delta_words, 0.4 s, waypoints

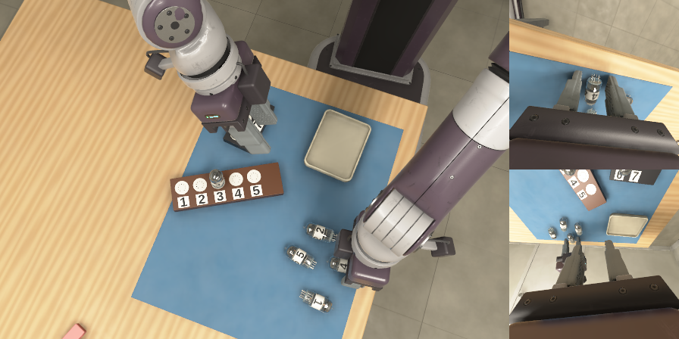R 6 575 219, 41 88 -23, 21 16 96, 35. L 152 739 56, -4 99 -16, -23 -16 -96, 39. Camera 756, 0 96 28, 100 1 0

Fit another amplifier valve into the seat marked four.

R right 0 L right 0 tipaway 0 close 24
